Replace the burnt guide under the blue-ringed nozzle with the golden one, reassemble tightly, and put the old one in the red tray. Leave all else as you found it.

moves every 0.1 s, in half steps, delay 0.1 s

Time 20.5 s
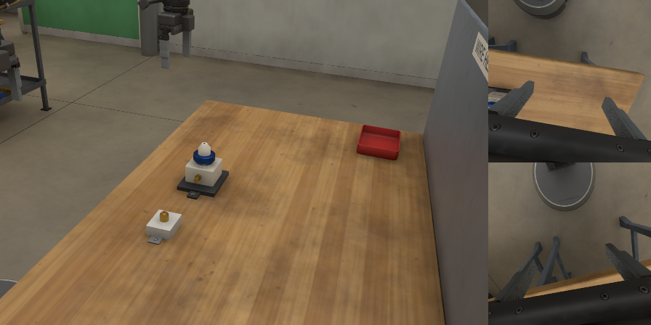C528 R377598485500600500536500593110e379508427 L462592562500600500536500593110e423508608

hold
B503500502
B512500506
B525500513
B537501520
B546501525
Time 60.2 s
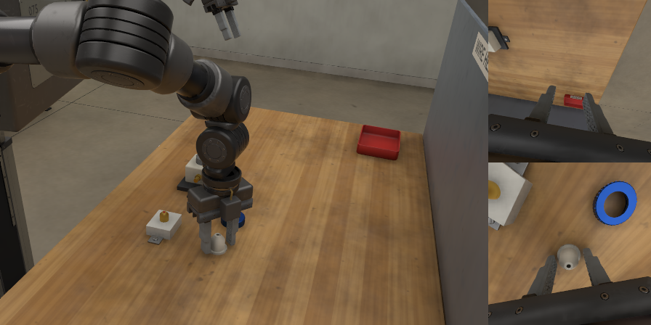C528 R495641432500600500585500553044e465535392 L499580587540587471546508588045e428524650

L495510526491492502500e471524519
L493514528490490503500e469536523
L493520528487488502500e468542521
L492524526482490503500e467550519
L491528519481492504500e470558520
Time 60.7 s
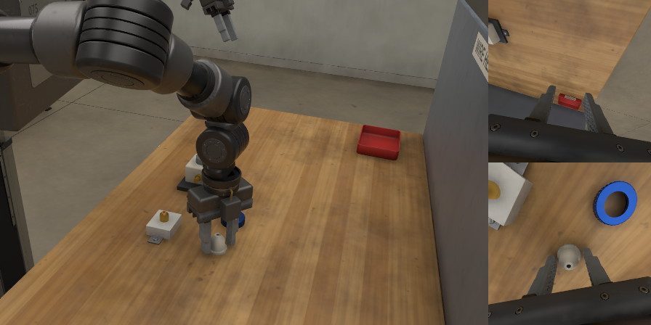C528 R495641432500600500585500553044e465535392 L498584594541584465539519590045e421533655

L493532510478492504500e473566517
L494536499478494504500
L496538488476496505500
L498542474474498505500e498586504
L500544460472502506500e505594496
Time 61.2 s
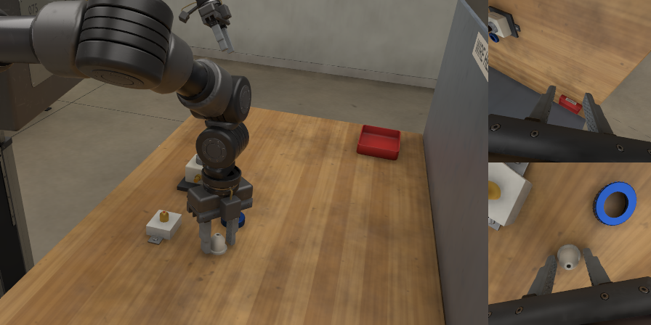C528 R495641432500600500585500553044e465535392 L496594593540577450533539586045e416552658

L504542442471506504500e517592490
R500498500 L508538427471512504500e533590481
L509534408471516504500
L509526391472520503500e557588463
L507520375474524502500e568576455
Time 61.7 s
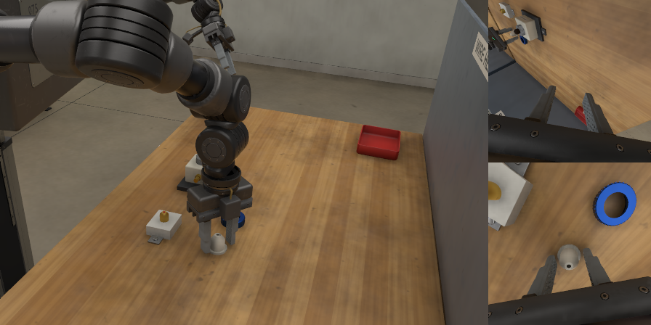C528 R495641432500600500585500553044e465535392 L498603573530562428540560569045e425575652

L503510363476530501500e581566445
L499500354480534500500e592554437
L492490347483536497500e601538428
L482484344486540495500e605522420
L473478346491542494500e607506413
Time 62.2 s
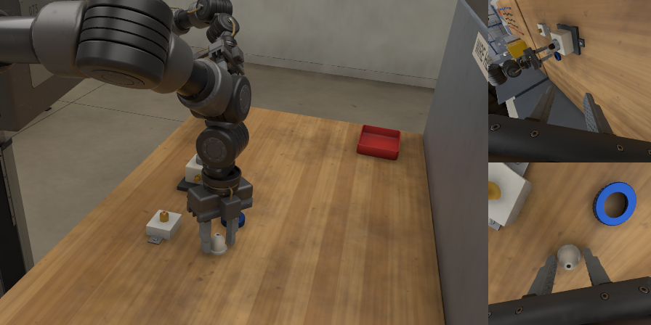C528 R495641432500600500585500553044e465535392 L498603535506548413558569543045e450588636

L462476351497544492500e608488408
L453478358502546489500e606470402
L445482369506546488500e600452399
L442486381512544486500e593438397
L440492398515542484500e583424397
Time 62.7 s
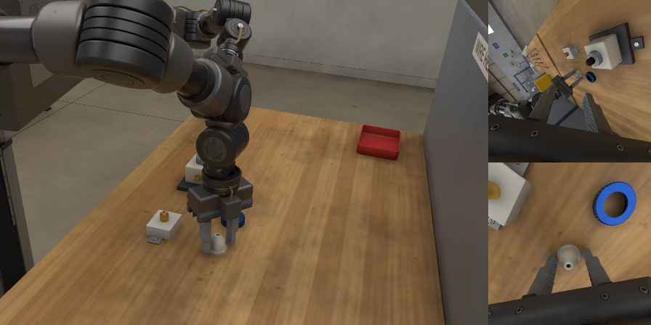C528 R495641432500600500585500553044e465535392 L487598500477552418576563518045e476579611

L441500414520542480500e571414398
L445506432523540478500e560404399
L452516448525536477500e549400402
L463520463528532477500e534394408
L472524476531528475500e525394409
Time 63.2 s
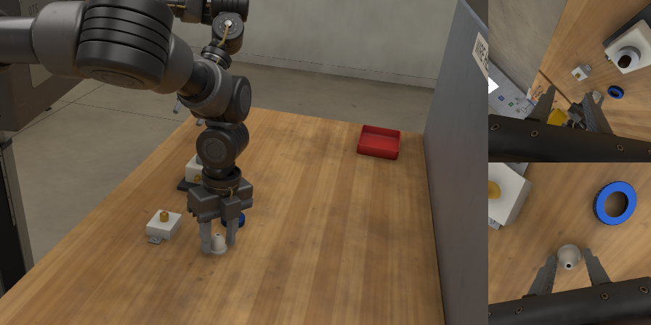C528 R495641431500600500585500553044e465535392 L474600483464572441589545501045e490555586

L484524489530524473500e510396416
L494526499531522472500e501402417
L504524509530520473500e493406426
L513520515530516473500e486410431
L523516521528512474500e480414435
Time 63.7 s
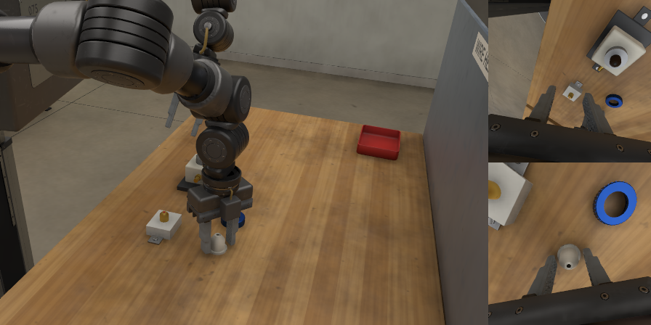C528 R495641431500600500585500553044e465535392 L473607483474592469597524493045e491531566

L528512524527510475500e476424441
L529506526525508477500e474432447
L529502526522506479500e473442450
L531498525520506483500e475448459
L528498521517504485500e477458465
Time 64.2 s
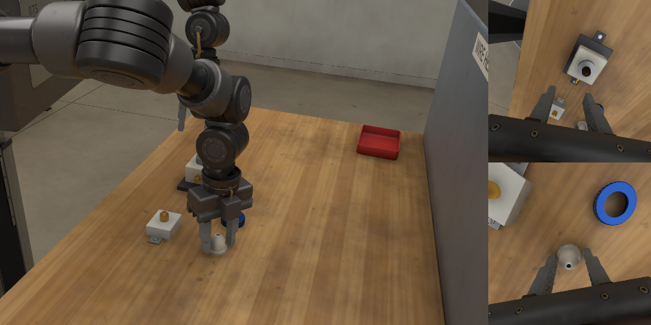C528 R495641431500600500585500553044e465535392 L480608490491599491599508489045e485514554

L524496519514502485500e480466473
L519496516510502487500e485476479
L514496512508502491500e488482484
L508498507e493490490
hold
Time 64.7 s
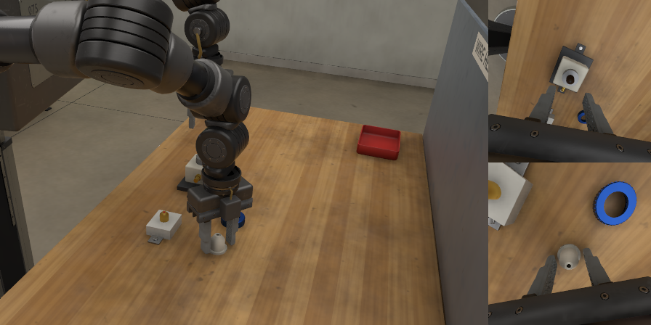C528 R495641432500600500585500553044e465535392 L485607493500600500599500488045e481508549

L501500502
hold
hold
hold
R500476500 L497520500500500500488
R498448501 L497544500
